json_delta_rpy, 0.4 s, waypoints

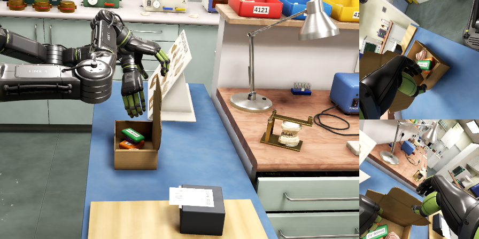R 583 30 288, 29 -5 -96, 94 -15 29, 40, tips 15 19 124, 21 74 125, 4 74 125, -13 75 122, -28 77 109. L 545 135 107, 27 -12 -96, 35 94 -2, 36, tips 15 -21 124, 21 -72 126, 4 -72 125, -13 -73 121, -28 -75 109. Base. Camera 240 -1293 778, 29 86 -43, 96 -28 8

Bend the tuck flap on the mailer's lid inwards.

{"right": {"position": {"x": 11.5, "y": -3.5, "z": -32.3}, "rotation": {"roll": 0.0, "pitch": -2.7, "yaw": -1.0}, "thumb": {"thumb_x": 0.1, "thumb_y": -0.6, "thumb_z": 0.3}, "index": {"index_x": 0.0, "index_y": 0.1, "index_z": 0.0}, "middle": {"middle_x": 0.1, "middle_y": 0.3, "middle_z": 0.1}, "ring": {"ring_x": 0.0, "ring_y": -0.2, "ring_z": 0.0}}, "left": {"position": {"x": 2.6, "y": -7.3, "z": -38.5}, "rotation": {"roll": 1.2, "pitch": 0.9, "yaw": -4.0}, "thumb": {"thumb_x": 0.1, "thumb_y": 0.3, "thumb_z": 0.0}, "index": {"index_x": 0.0, "index_y": 0.2, "index_z": -0.5}, "middle": {"middle_x": 0.0, "middle_y": -0.3, "middle_z": 0.0}, "ring": {"ring_x": 0.0, "ring_y": 0.1, "ring_z": 0.0}, "little": {"little_x": -0.1, "little_y": 0.2, "little_z": 0.0}}, "base": {"forward": -0.2, "left": 0.2, "turn_left": 0.0}}
